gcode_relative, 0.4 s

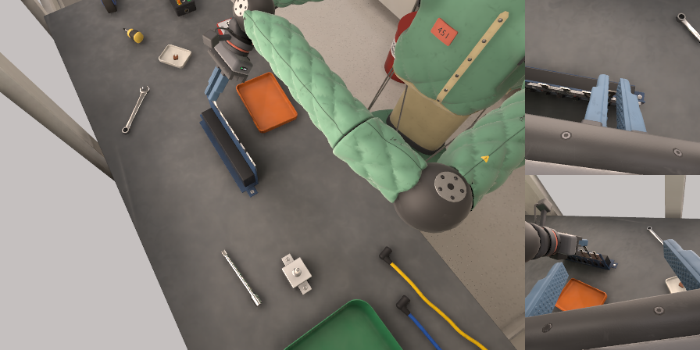R 509 -528 314, 88 33 -35, 32 -94 -8, 110. L 709 -321 153, 69 -6 -73, -20 -97 -11, 11. Camera 922 144 775, -23 -32 -92, -74 67 -5

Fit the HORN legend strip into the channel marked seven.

T1 G91 G1 X0.0 Y-0.1 Z0.0
T2 G91 G1 X0.6 Y-1.6 Z-1.3 A0.5 B0.0 C-0.1 S0.3
